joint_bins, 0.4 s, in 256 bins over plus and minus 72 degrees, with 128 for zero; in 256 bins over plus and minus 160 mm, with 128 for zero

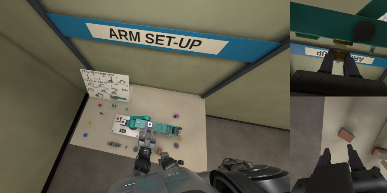R joints -14 34 -89 121 76 -76 -76, 31 -110 874, 0 0 -100, 100 0 0, 45. L joints -41 11 -51 119 24 17 -21, 261 -48 1092, 93 -37 0, 37 93 1, 27. Torso joints 596. Base. Camera 215 -11 1704, 36 -7 -93, -19 -98 0

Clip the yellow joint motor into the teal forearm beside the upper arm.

128 128 128 128 128 128 128 122 129 128 130 123 127 132 132 42 128 128 128 128
